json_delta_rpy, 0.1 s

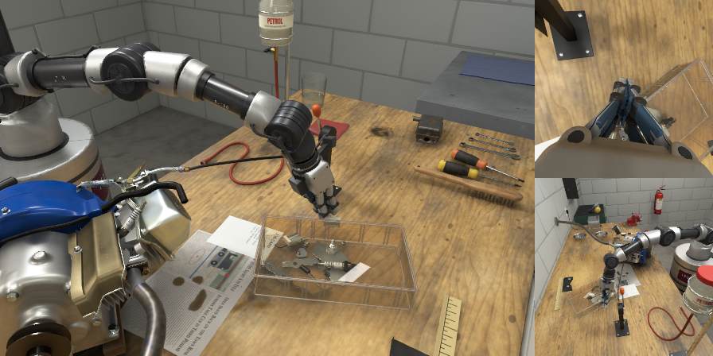R 711 -315 59, 39 8 -92, 38 -92 9, 0. Camera 438 -1006 637, 16 82 -55, 98 -19 -1

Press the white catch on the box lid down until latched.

{"arm": {"position": {"x": 1.3, "y": 2.2, "z": 2.4}}}
